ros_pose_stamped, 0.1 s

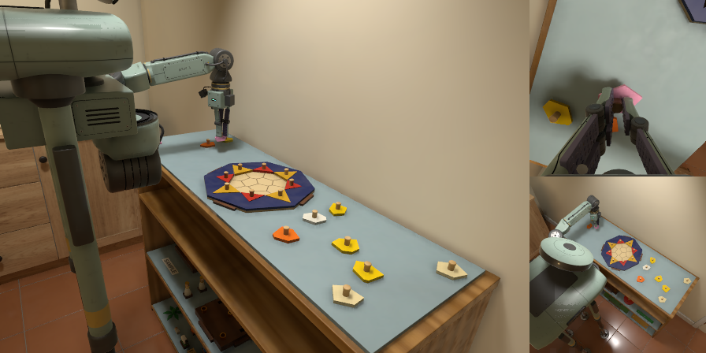R 618 344 85, 0 1 -100, -86 -50 -1, 11. Base. Camera 71 -745 457, 52 75 -41, 84 -55 5
pose: {position: {x: 0.6179, y: 0.3437, z: 0.0853}, orientation: {x: -0.867, y: 0.498, z: 0.003, w: 0.006}}
gripper: {position: 0.0106}
base: {forward: 0.0000, left: 0.0000, turn_left: 0.000}

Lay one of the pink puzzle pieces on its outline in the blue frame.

pose: {position: {x: 0.6081, y: 0.2825, z: 0.0851}, orientation: {x: -0.931, y: 0.364, z: -0.001, w: -0.002}}
gripper: {position: 0.0000}
base: {forward: -0.0001, left: 0.0000, turn_left: 0.000}
